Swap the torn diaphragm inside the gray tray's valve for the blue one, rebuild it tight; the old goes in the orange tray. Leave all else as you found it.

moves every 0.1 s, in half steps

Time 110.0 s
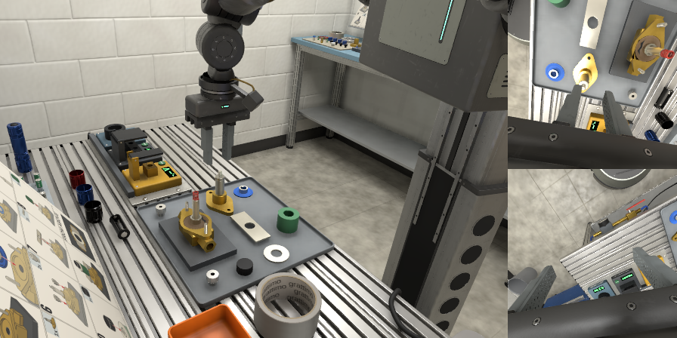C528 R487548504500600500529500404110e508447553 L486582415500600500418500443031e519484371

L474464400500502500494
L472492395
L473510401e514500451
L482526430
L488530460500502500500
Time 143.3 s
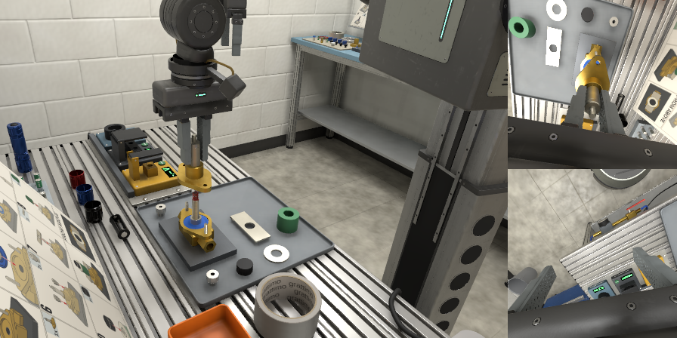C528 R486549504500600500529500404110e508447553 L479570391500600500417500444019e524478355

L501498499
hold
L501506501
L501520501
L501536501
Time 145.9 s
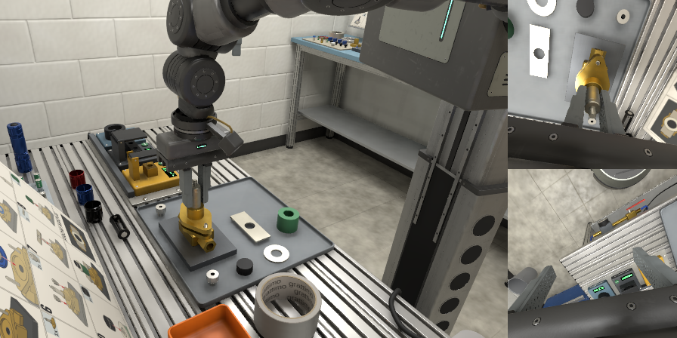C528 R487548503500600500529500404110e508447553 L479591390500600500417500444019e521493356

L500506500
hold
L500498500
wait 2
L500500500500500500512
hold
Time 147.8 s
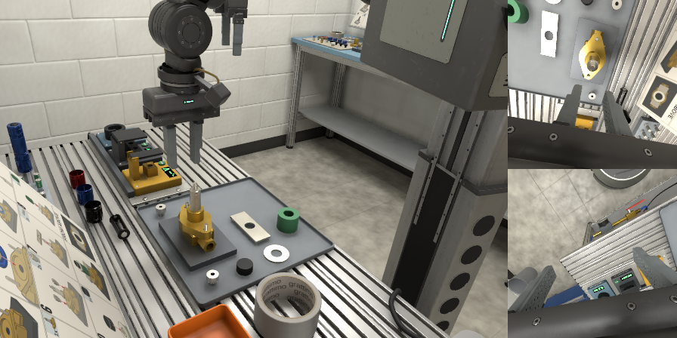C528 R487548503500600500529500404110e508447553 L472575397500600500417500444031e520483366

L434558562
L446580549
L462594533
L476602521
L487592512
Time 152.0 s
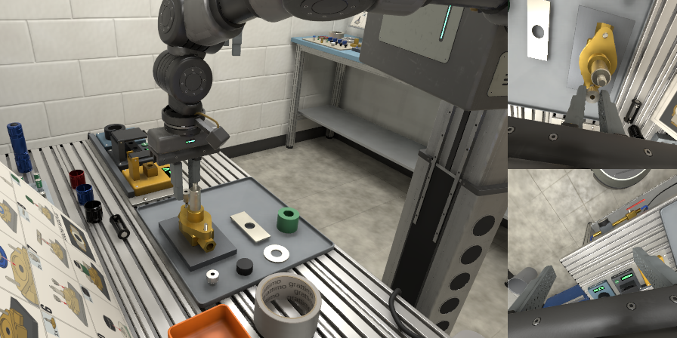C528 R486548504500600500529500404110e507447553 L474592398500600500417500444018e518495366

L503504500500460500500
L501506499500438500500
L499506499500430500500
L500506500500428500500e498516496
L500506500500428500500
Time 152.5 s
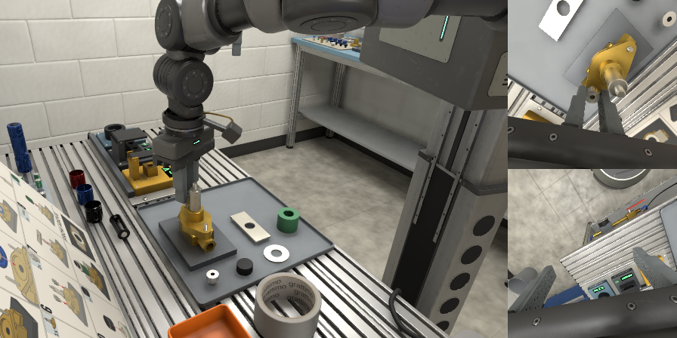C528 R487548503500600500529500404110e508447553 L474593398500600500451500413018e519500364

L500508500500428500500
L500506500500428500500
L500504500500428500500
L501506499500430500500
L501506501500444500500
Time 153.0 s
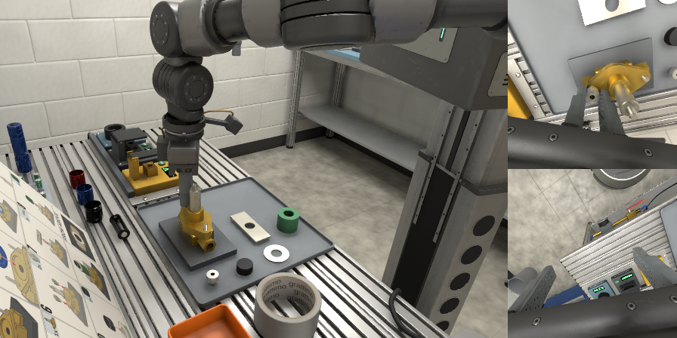C528 R487548503500600500529500404110e508447553 L474595398500600501510501401018e519505363

L500502500500470500500
L501502499500490500500
hold
hold
L501502499500546500500e497482503
L501502499500592500500
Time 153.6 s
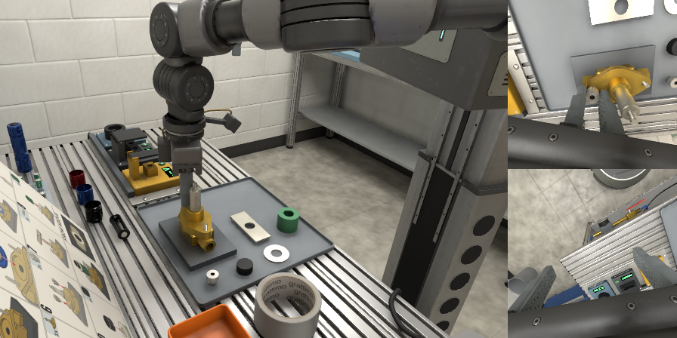C528 R487548504500600500529500404110e507447553 L474595398500600500521500402018e519505363

L501502499500622500500
L501502499500624500500
L501502499500626500500
L500502497500624500500e498468514
L500502497500626500500
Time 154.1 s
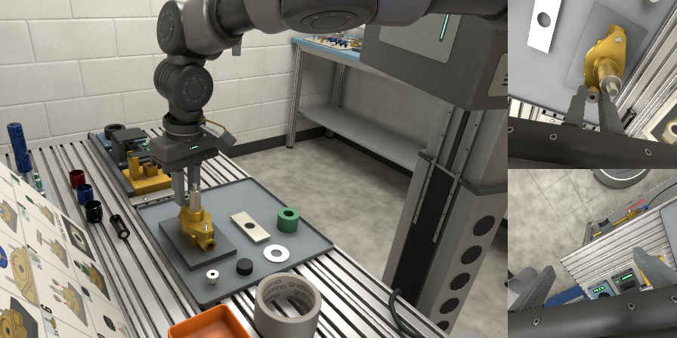C528 R487548504500600500529500404110e508447553 L474595398500600501422500438018e518498366

L500502497499624501500
L500502497499626501500
L500502497500626500500e499486510
L500502497499626501500e500496503
L500502497499624501500e500502500
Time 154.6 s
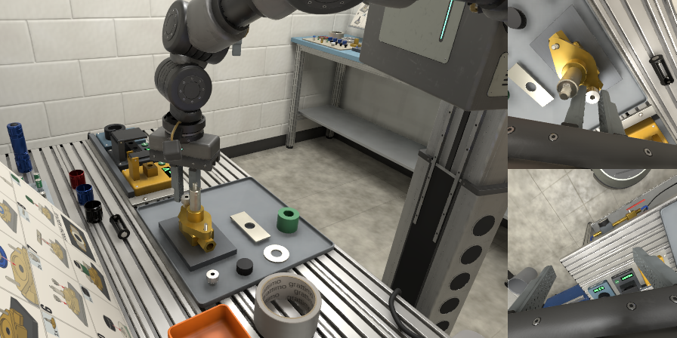C528 R487548504500600500529500404110e508447553 L474595398500600500407500538018e518493368

L500502497500624500500e500502497
L500502497500626500500e500504497
L500502497499626501500e500498500
L499502499499626501500e500498500
L499502499500624500500e500502497
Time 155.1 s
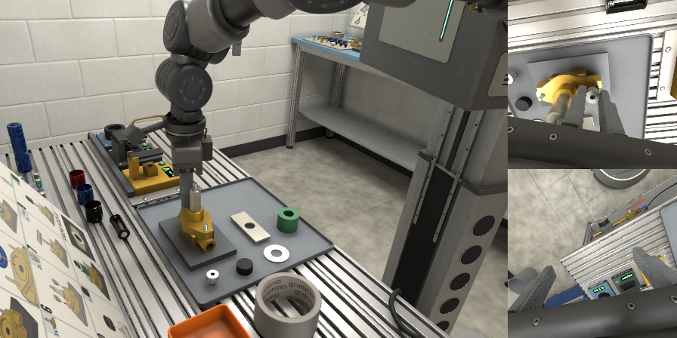C528 R487548504500600500529500404110e508447553 L474595398500600500488500599018e518493368

L499502499500624500500e500504497
L499502499500624500500e500502497
L499502499500624500500e500496500
L499502499500624500500e500498500
L499502499500626500500e500500497
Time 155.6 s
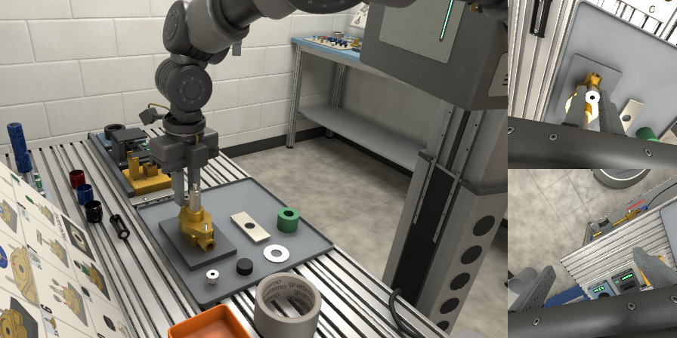C528 R487548504500600500529500404110e508447553 L474595398500600500580500560018e518493368

L499502499500626500500e500502497
L499502499500620500500e500500497
L500502500500594500500
L500502500500562500510
L500502500500530500507e500500500
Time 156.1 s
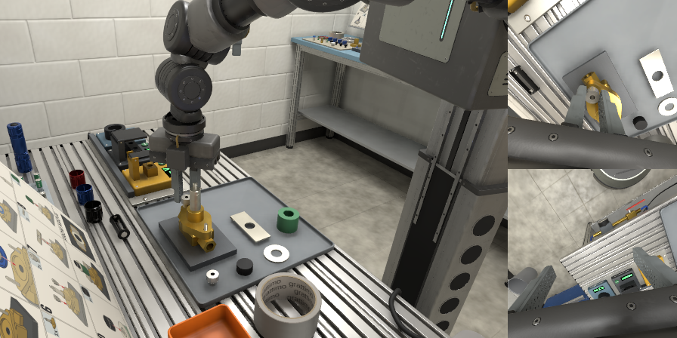C528 R487548504500600500529500404110e507447553 L474595398500600500597500478018e518492369

hold
hold
L499498499500492500500
L499488501500452500500
L500480503500408500500
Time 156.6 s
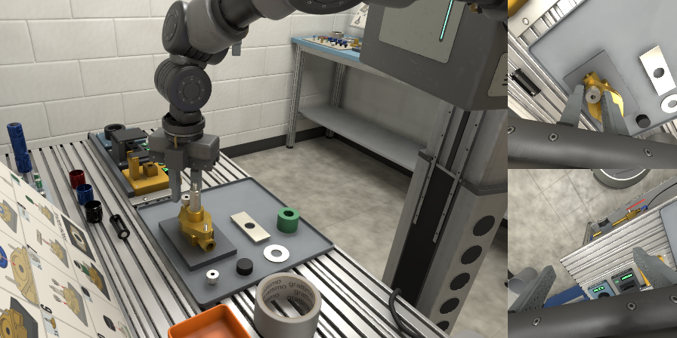C528 R486548503500600500529500404110e508447553 L474595398500600500597500477025e518493368

L499478504500380500500
L499484501500374500500
L497490503500372500500
L499496501500374500500
L499498501500376500500e501512499
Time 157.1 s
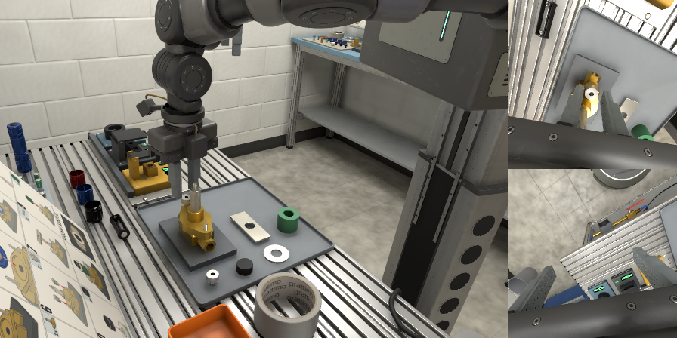C528 R486548503500600500529500404110e508447553 L473591399500600500564500577025e518499365

L500500500500374500500e500502500
L499498501500374500500
L500500500500374500500e500504500
L500502500500372500500e499498501
L500498500500374500500e500496500
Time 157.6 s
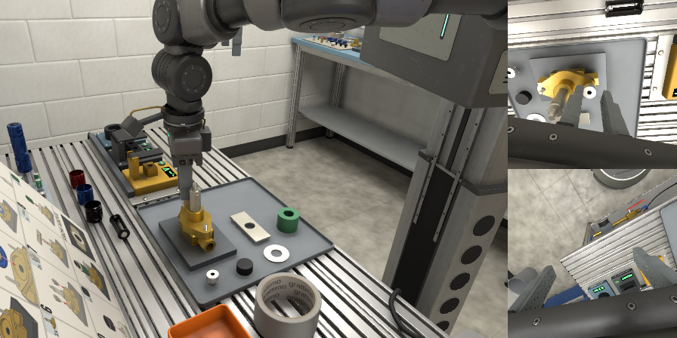C528 R487549503500600500529500404110e507446553 L473591399500600500463500593025e518499365

L501498501500374500500e500500500
L501500501500372500500e499498501
L501500499500372500500e499498501
Re500502500 L501502499500374500500e500502503
L500500497500374500500e499498499
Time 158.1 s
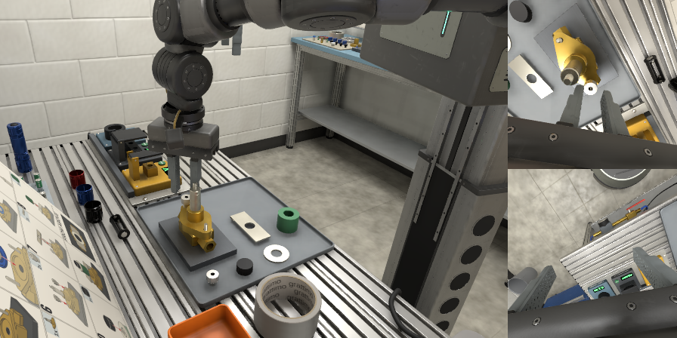C528 R486548503500600500529500404110e507446553 L473591399499600500401499511025e518499365

L503504497501374499500e500502497
L501500499500372500500e499500499
L504510498500372500500e499506499
L503518497500374500500e500518497
L501518496500380500500e499514499
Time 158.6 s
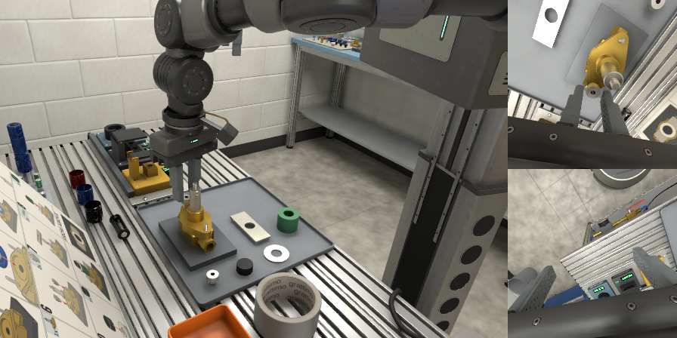C528 R487548504500600500529500404110e507447553 L473593399500600500443500418025e519501365

L503516497500406500500e499514499
L501508499500438500475e501510499
L501504499500470500500e503510497
hold
hold
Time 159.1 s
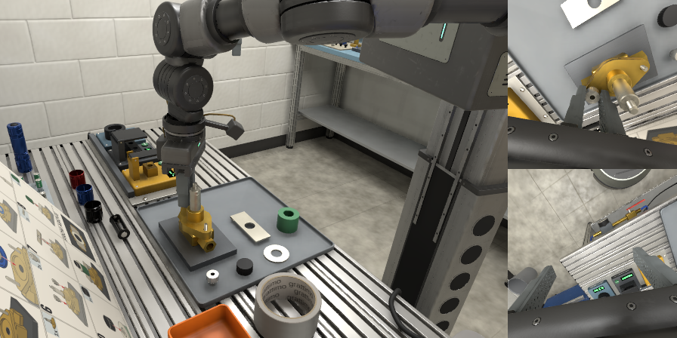C528 R487549504500600500529500404110e508447553 L474595398500600500489500401019e519503365

L501500499500500500500
hold
hold
L501500499500548500500
L501500499500596500500e499474507
L501500499500626500500
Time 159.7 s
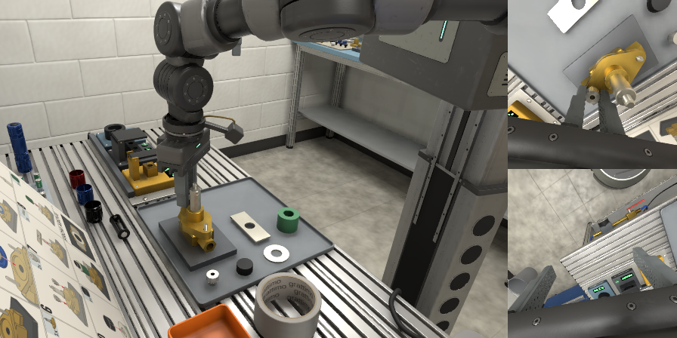C528 R486548504500600500529500404110e508447553 L474595398500600500460500408019e518501365

L501500499500626500500
L501500499500628500500
L500500497500628500500e498468520
L500500497500628500500
L500500497500626500500e499488510
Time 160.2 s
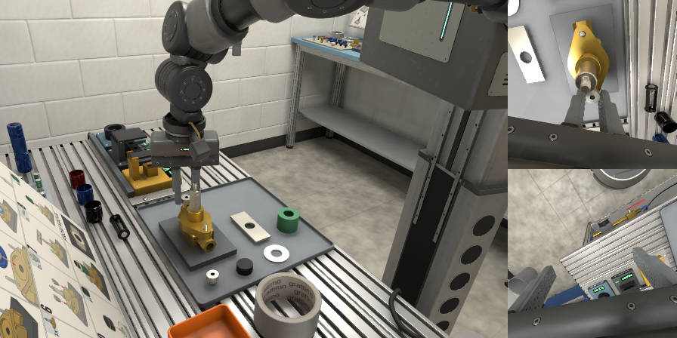C528 R487548504500600500529500404110e507447553 L474596398500600500400500491019e518494368

L500500497500626500500e500500500
L500500497500628500500e500502500
L500500497499628501500e500498503
L500500497499626501500e500498500
L499500499499626501500e500502500
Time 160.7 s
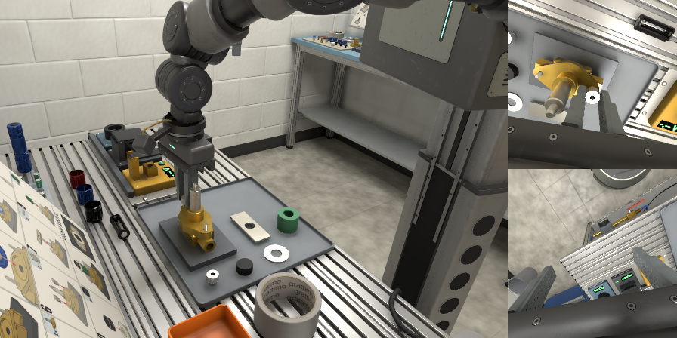C528 R487548504500600500529500404110e508447553 L474596398500600500445500583019e518493368

L499500499500626500500e500502497
L499500499500628500500e500502497
L499500499500628500500e500500497
L499500499500626500500e500500500
L499500499500626500500e500498500
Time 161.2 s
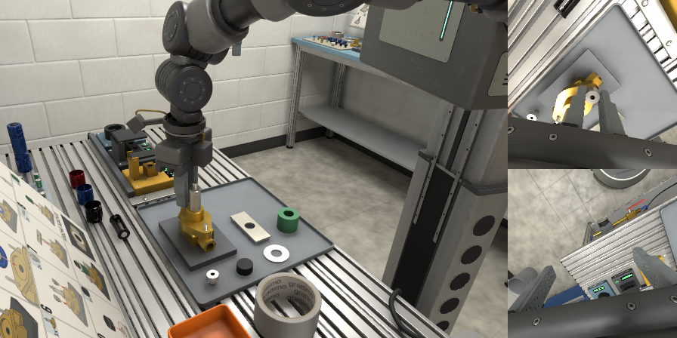C528 R487548504500600500529500404110e507447553 L474596398500600500547500588019e518494368

L499500499500626500500e500498500
L499500499500626500500e500496500
L499500499500626500500e500500497
L500500500500620500500e500502497
L500500500500596500500
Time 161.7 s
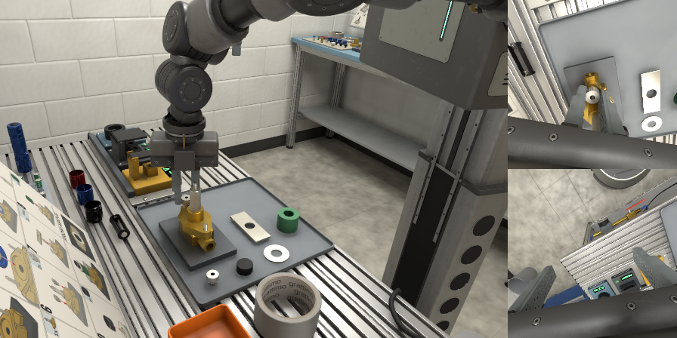C528 R487548504500600500529500404110e507447553 L474596398500600500600500502019e518494368

L500500500500564500510e500500500
L500500500500532500507
hold
hold
L500498500500492500500
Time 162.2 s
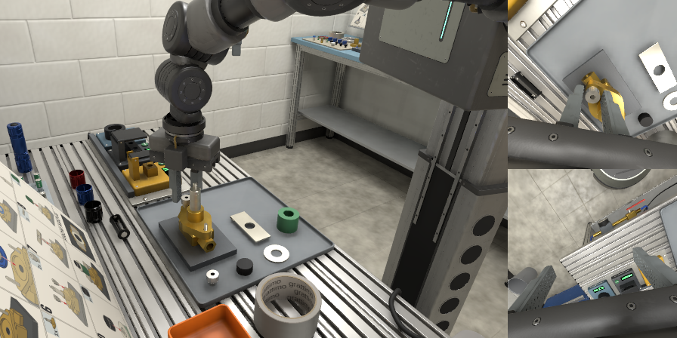C528 R486548503500600500529500404110e508447553 L474596398500600500596500473026e518494368

L499490501500452500500
L497482503500406500500
L497480503500380500500
L499484501500374500500
L499490501500374500500
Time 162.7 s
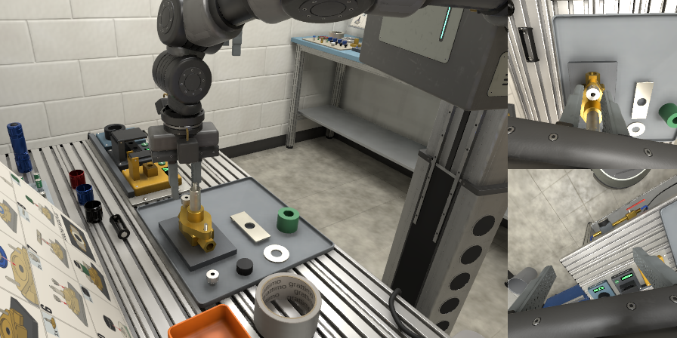C528 R486548503500600500529500404110e508447553 L473592399500600500590500544026e518497366

L500494503500374500500e501522493
L500498503500374500500e500514497
L500500500500374500500e499500499
L500500500500374500500e501498501
L500500500500374500500e499496501
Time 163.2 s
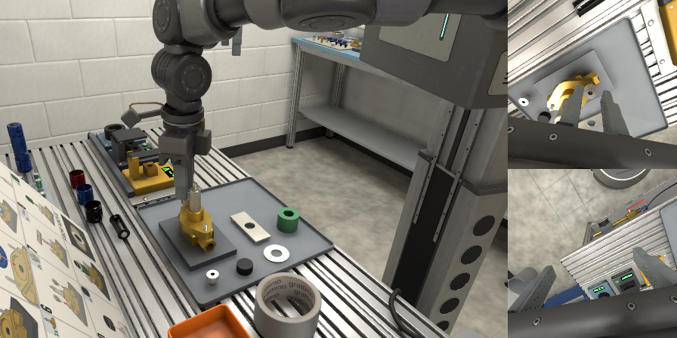C528 R486548504500600500529500404110e507446553 L473591399500600500515500599026e518499365

L501500501500374500500e500502500
Re503502500 L500500500500372500500e499502501
L500502500500374500500e499504499
L500500500499374499500e497498503
L500496500500372500500e500496500
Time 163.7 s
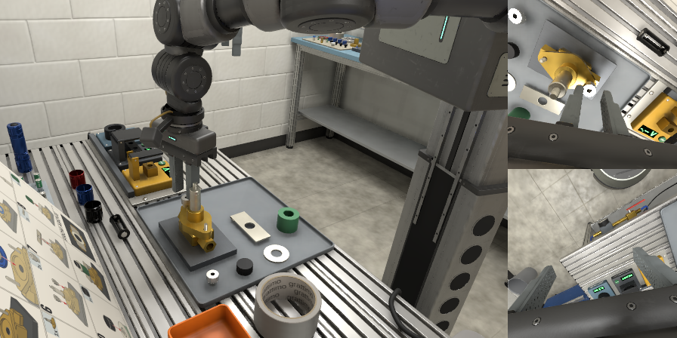C528 R486548503500600500529500404110e508447553 L473592399500600500415500552026e518500365

L503500500500372500500e499500499
L501498499500372500500e501500499
L503502497500374500500e499498499
L501508496500374500500e500506497
L503510497500374500500e503506497
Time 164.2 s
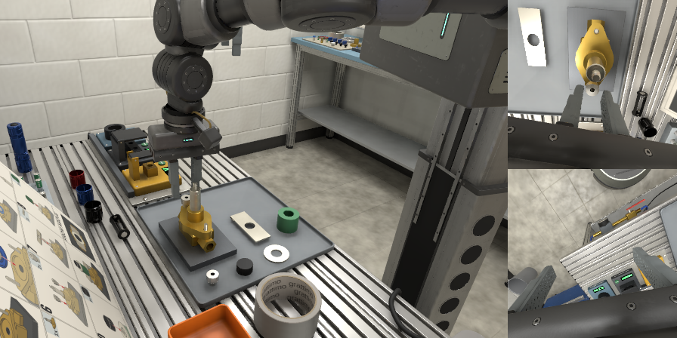C528 R486548503500600500529500404110e507446553 L473592399500600500414500450026e518500365

L503516497500372500500e500518497
L503518497500378500500e501514499
L501516499500406500500e503516500
L501510499500438500474e501514499
L501504499500470500500e499506499
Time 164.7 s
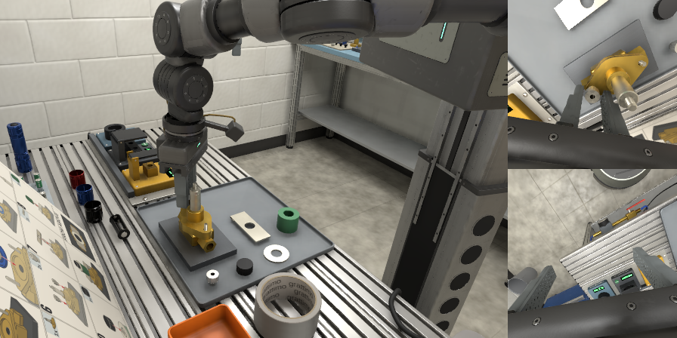C528 R486548503500600500529500404110e508447553 L474596398500600500484500401023e519503365

hold
hold
L501502499500500500500
hold
hold
L501502499500548500500
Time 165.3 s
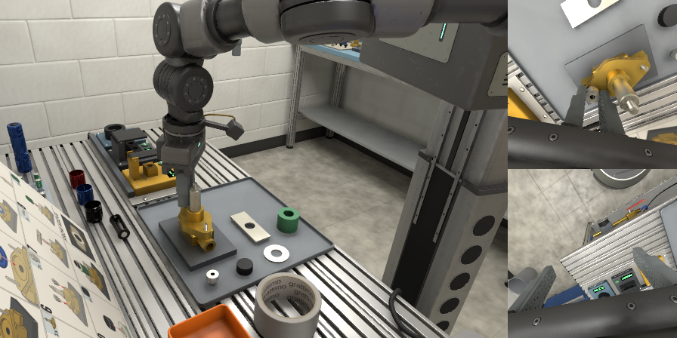C528 R487548504500600500529500404110e508447553 L474596398500600500489500401019e519503364

L501502499500596500500
L501502499500626500500
L501502499500628500500
L501502499500626500500e498466511
L500502497500628500500
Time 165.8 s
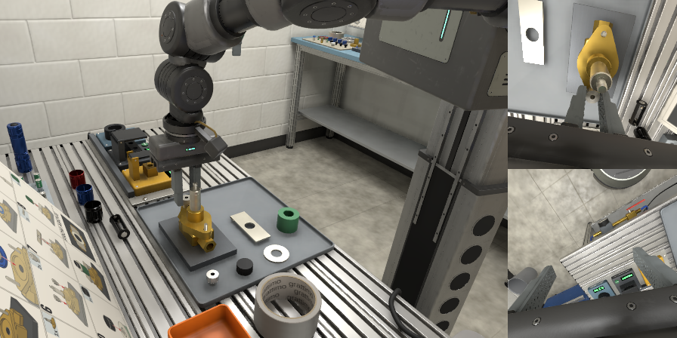C528 R487548504500600500529500404110e507447553 L474596398500600500409500459019e518498366

L500502497499628499500
L500502497499628499500e499486507
L500502497500628500500e500492503
L500502497500628500500e500498500
L500502497500628500500e500502497
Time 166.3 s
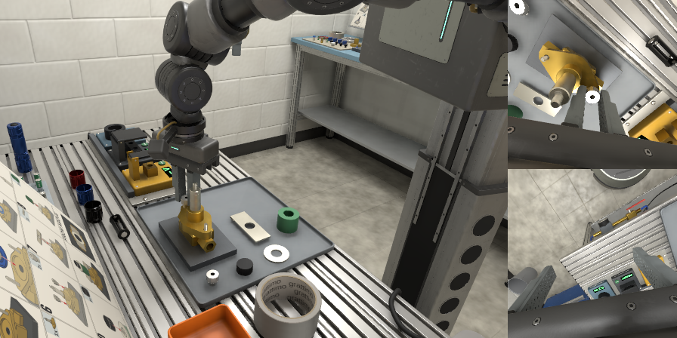C528 R487548504500600500529500404110e508447553 L474596398500600500415500552019e518493368

L500502497499628501500e500502497
L500502497499626501500e500500500
L499502499500626500500e500500497
L499502499500626500500e500504497
L499502499500628500500e500502497
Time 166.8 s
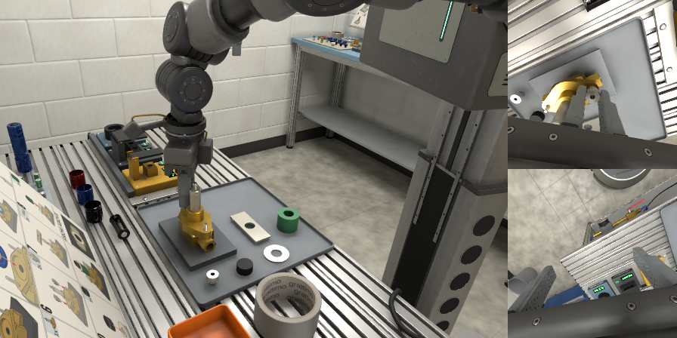C528 R487548504500600500529500404110e508447553 L474596398500600500516500599019e518494368

L499502499500628500500e500500497
L499502499500626500500e500496500
L499502499500626500500e500498500
L499502499500628500500e500502497
L499502499500626500500e500502497
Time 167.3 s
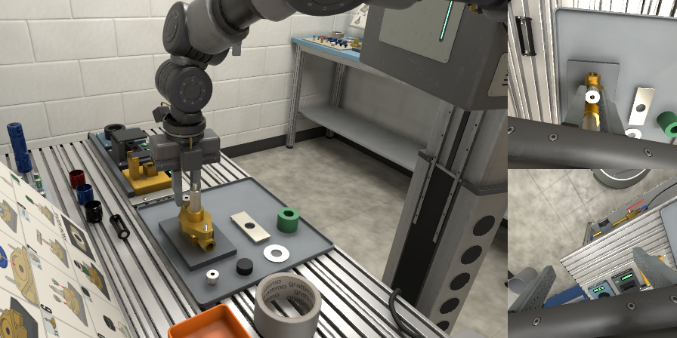C528 R487548504500600500529500404110e508447553 L474596398500600500595500532019e518494368

L500502500500620500500e500498500
L500502500500596500500
L500502500500564500510e500504497
L500502500500530500507
L500500500500510500500
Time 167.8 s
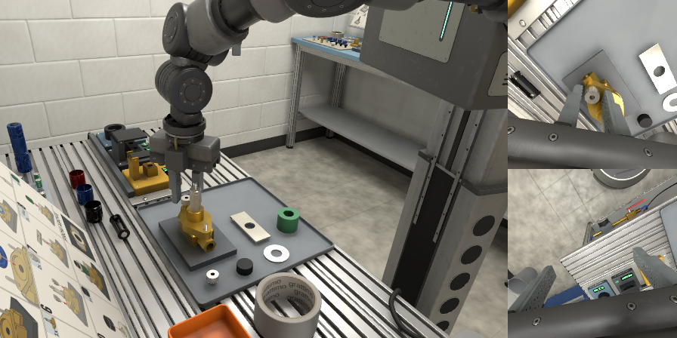C528 R486548503500600500529500404110e507447553 L474596398500600500596500473026e518494368

hold
L500496500500492500500
L500490503500452500500
L497482503500408500500
L497480503500380500500
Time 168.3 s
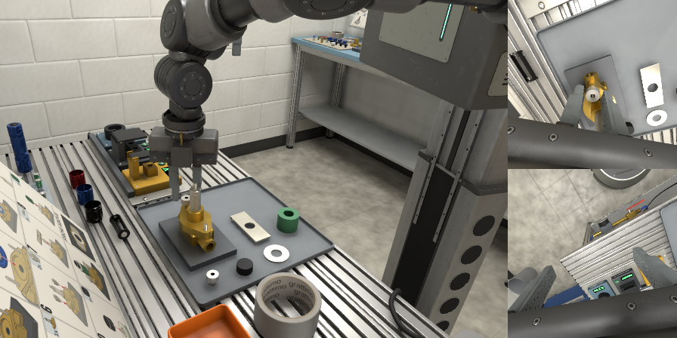C528 R487548504500600500529500404110e507447553 L473594399500600500599500513026e518495367

L499484501500374500500
L499490501500374500500
L497494503500374500500e503520497
L500498503500372500500e501512499
L499498501500372500500e500502500
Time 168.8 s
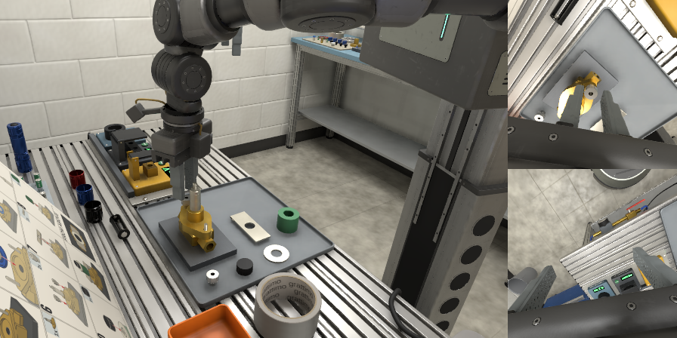C528 R486548503500600500529500404110e507446553 L473592399500600500535500594026e518500365

L500500500500374500500e499502499
L500500500500374500500e500502500
L500500500500374500500e501500501
L501500499500374500500e500498500
Re500500500 L500500500500374500500e500500503
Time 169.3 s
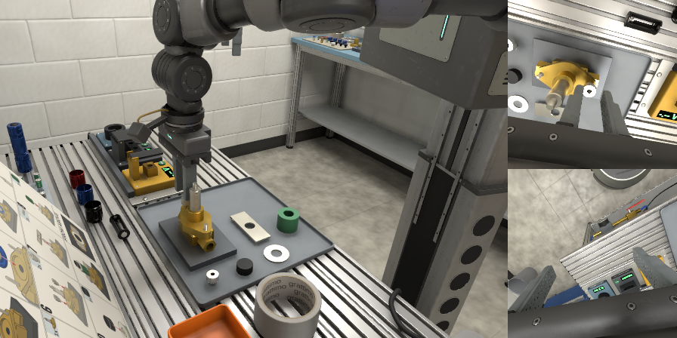C528 R486548503500600500529500404110e507446553 L473591399500600500435500576026e518500365

L500500500500374500500e499496501
L503504500499374499500e500502506
L500494500500374500500e499496499
L503500500500372500500e501504499
L501500499500374500500e500496500
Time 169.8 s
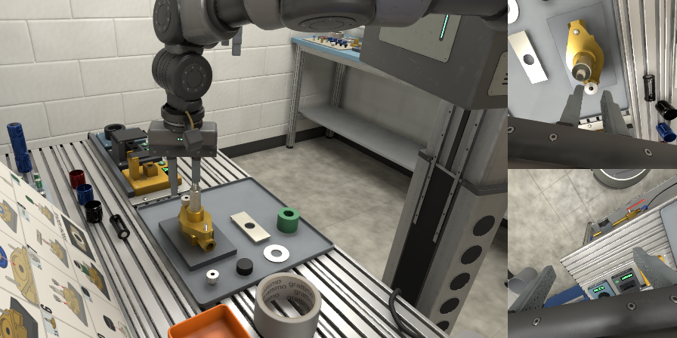C528 R487548504500600500529500404110e507446553 L473592399500600500402500479026e518500365

L503508497500374500500
L501508496500374500500e498510496
L503516497500374500500e499512499
L501518496500378500500e497512500
L503518497500404500500e503520497
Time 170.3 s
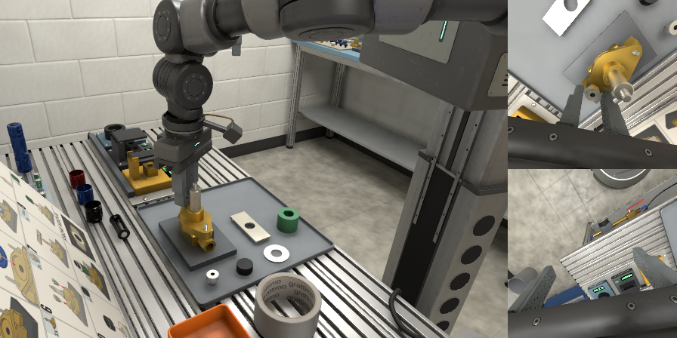C528 R487548504500600500529500404110e508447553 L473595398500600500469500405026e518502365

L503510497500438500474e501516496
L501504499500470500500
L500502500
hold
hold
hold
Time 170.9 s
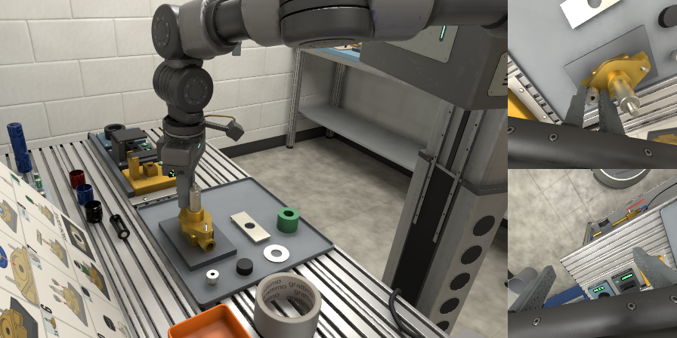C528 R487548504500600500529500404110e507447553 L474596398500600500489500401018e519504364

hold
hold
L500498500500546500500
L499498499500592500500
L499498499500620500500e498470509
L499498499500622500500
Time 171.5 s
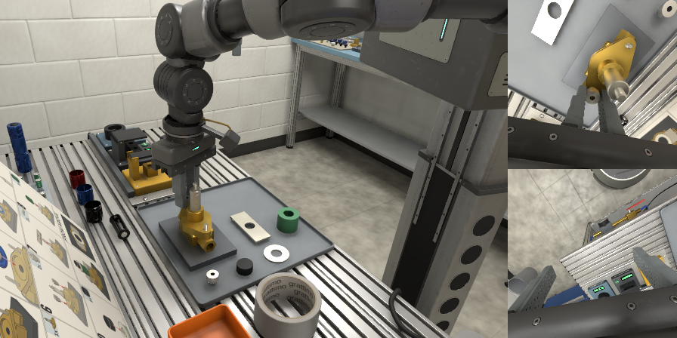C528 R487548504500600500529500404110e508447553 L474596398500600500435500424018e518501365

L499498499500620500500
L500498500500620500500e498464511
L500498500500622500500
L499498499500622500500e499476510
L499498499500620500500e500492500
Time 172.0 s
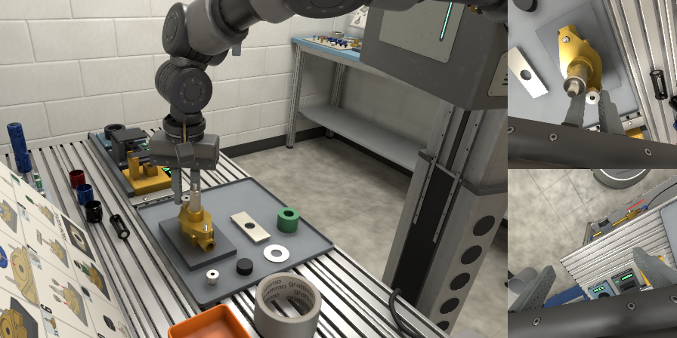C528 R487548504500600500529500404110e507447553 L474596398500600500400500506018e518494368

L499498499500620500500
L499498499500622500500e500496500
L499498499500620500500e500502500
L499498499500620500500e500504497
L499498499500622500500e500498500
